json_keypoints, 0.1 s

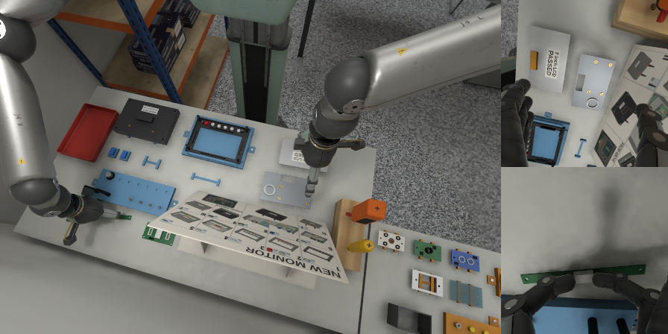R 644 -308 9, 0 -3 -100, 17 -99 3, 18, tips 0 -20 129, 23 102 129, 0 16 131, -23 102 129. L 383 260 186, -1 1 -100, 98 19 -1, 126, tips 0 76 145, 23 -74 147, 0 -74 147, -23 -74 147. Base. Camera 642 184 789, -33 -11 -94, -26 97 -2
{"right": {"points": [643.5, -304.4, 129.1, 640.3, -289.0, 8.6, 646.8, -326.7, 9.7], "thumb": [0.0, -19.5, 129.2], "index": [23.0, 102.4, 129.4], "middle": [0.0, 16.5, 131.2], "ring": [-23.0, 102.4, 129.1]}, "left": {"points": [384.4, 259.0, 306.4, 454.9, 273.7, 185.8, 311.4, 246.2, 187.1], "thumb": [0.0, 75.7, 144.9], "index": [23.0, -74.1, 146.5], "middle": [0.0, -74.1, 146.5], "ring": [-23.0, -74.1, 146.5]}, "base": [0.0, 0.0, 0.000]}

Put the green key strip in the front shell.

{"right": {"points": [643.6, -304.3, 128.4, 641.6, -296.3, 8.1, 645.5, -319.0, 8.7], "thumb": [0.0, -18.5, 127.2], "index": [23.0, 97.4, 133.4], "middle": [0.0, 11.5, 128.2], "ring": [-23.0, 97.4, 134.1]}, "left": {"points": [384.6, 258.9, 306.3, 455.2, 273.6, 185.7, 311.7, 246.1, 186.9]}}
